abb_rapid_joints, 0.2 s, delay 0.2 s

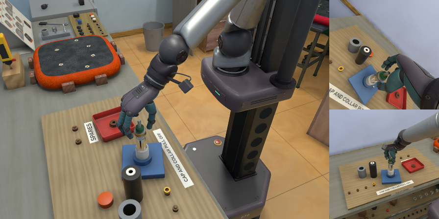R joints -77 23 -53 114 22 16 2, 484 229 946, 2 1 -100, 98 19 2, 46, tips 15 16 124, 23 77 125, 6 77 125, -10 40 65, -22 40 56. Torso joints 618. Camera 596 759 1478, -25 -72 -65, -94 34 0
MoveAbsJ [-76.6,23.0,-53.5,114.0,21.5,15.6,1.8], vmax, fine, tool0;
g_MoveTo 45.6;
Set_thumb [14.6,16.2,124.5];
Set_index [23.4,77.1,125.1];
Set_middle [6.4,76.5,125.2];
Set_ring [-10.0,40.2,64.6];
Set_little [-21.7,39.8,56.1];
Set_torso [618.3];

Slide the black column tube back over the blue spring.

MoveAbsJ [-82.9,20.5,-60.7,111.7,17.3,21.2,4.9], vmax, fine, tool0;
g_MoveTo 62.1;
Set_thumb [14.6,8.2,124.5];
Set_index [23.4,85.2,125.1];
Set_middle [6.4,85.5,125.2];
Set_ring [-10.0,40.2,66.3];
Set_little [-21.8,39.8,58.0];
